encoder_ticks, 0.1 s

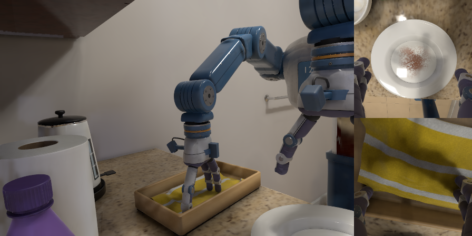R joints 108 -19 47 7 -60 171, 669 -39 39, -1 1 -100, -92 -39 0, 126, tips 0 -72 146, 12 72 147, -12 72 147. L joints 129 0 67 0 -61 90, 659 225 162, 0 0 -100, 0 -100 0, 126, tips 0 75 145, 12 -74 147, -12 -74 147. Torso joints 790. Camera 1006 357 302, -57 -81 -14, -81 58 -6
3276,1833,2580,2131,1368,3996,126,0,-72,146,12,72,147,-12,72,147,3514,2048,2806,2048,1350,3071,126,0,75,145,12,-74,147,-12,-74,147,790

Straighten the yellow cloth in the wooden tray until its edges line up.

3280,1832,2590,2134,1373,3995,126,0,-74,146,12,72,147,-12,73,147,3512,2048,2803,2048,1348,3071,126,0,75,145,12,-74,147,-12,-74,147,790
